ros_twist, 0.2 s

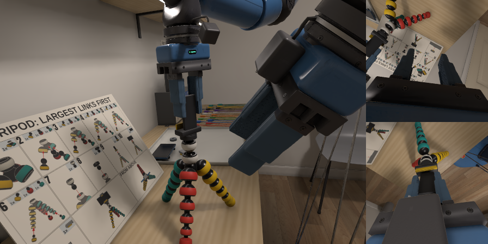R 564 154 1074, 0 0 -100, -81 -58 0, 31. L 513 353 1071, 49 -41 -77, 26 91 -32, 50. Base. Camera 589 593 1167, -3 -96 -26, -100 5 -8

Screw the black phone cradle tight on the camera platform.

right_twist: {linear: {x: 0.009, y: 0.003, z: 0.000}, angular: {x: 0.00, y: 0.00, z: -1.95}}
right_gripper: {position: 0.000}
left_twist: {linear: {x: 0.000, y: 0.000, z: 0.000}, angular: {x: 0.00, y: 0.00, z: 0.00}}
left_gripper: {position: 0.050}
cmd_vel: {linear: {x: 0.000, y: 0.000}, angular: {z: 0.00}}
